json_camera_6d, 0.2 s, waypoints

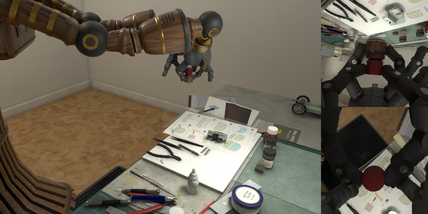R 104 -110 980, -18 57 81, 94 -16 32, 24, tips 0 -22 144, 23 84 143, 0 20 146, -23 78 145. L 101 -139 976, 20 85 -48, 96 -9 25, 18, tips 0 18 144, 23 -87 141, 0 -17 146, -23 -87 141. Camera 1239, 2 -91 -42
{"right": {"position": [0.104, -0.110, 0.980], "rotation": [-0.308, -0.809, 0.501, 0.935, -0.161, 0.316], "gripper": 0.024, "thumb": [0.000, -0.022, 0.144], "index": [0.023, 0.084, 0.143], "middle": [0.000, 0.020, 0.146], "ring": [-0.023, 0.078, 0.145]}, "left": {"position": [0.101, -0.139, 0.976], "rotation": [-0.172, 0.512, 0.841, 0.964, -0.088, 0.251], "gripper": 0.018, "thumb": [0.000, 0.018, 0.144], "index": [0.023, -0.087, 0.141], "middle": [0.000, -0.017, 0.146], "ring": [-0.023, -0.087, 0.141]}}

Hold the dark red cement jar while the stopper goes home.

{"right": {"position": [0.104, -0.110, 0.980], "rotation": [-0.308, -0.809, 0.501, 0.935, -0.161, 0.316], "gripper": 0.010, "thumb": [0.000, 0.003, 0.133], "index": [0.023, 0.089, 0.140], "middle": [0.000, -0.017, 0.126], "ring": [-0.023, 0.078, 0.145]}, "left": {"position": [0.101, -0.137, 0.978], "rotation": [-0.172, 0.512, 0.842, 0.964, -0.088, 0.251], "gripper": 0.003, "thumb": [0.000, -0.006, 0.133], "index": [0.023, -0.087, 0.141], "middle": [0.000, 0.018, 0.126], "ring": [-0.023, -0.087, 0.141]}}
